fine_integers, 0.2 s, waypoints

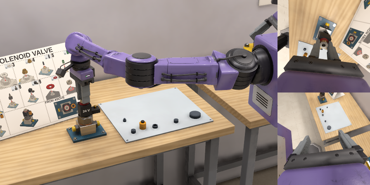R 304 28 1173, 19 72 -67, 98 -13 14, 94. L 446 650 992, 0 0 -100, 96 28 0, 27. Base. Camera -1034 912 1782, 85 -27 -46, -31 -95 -2
30377,2793,117310,-18536,-17250,-9490,9400,44637,65030,99172,18872,25051,-29,2689,0,0,0

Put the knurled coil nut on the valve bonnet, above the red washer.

30437,2839,117307,-18540,-17249,-9483,9400,44620,65024,98875,26130,17464,45,2203,7,0,1
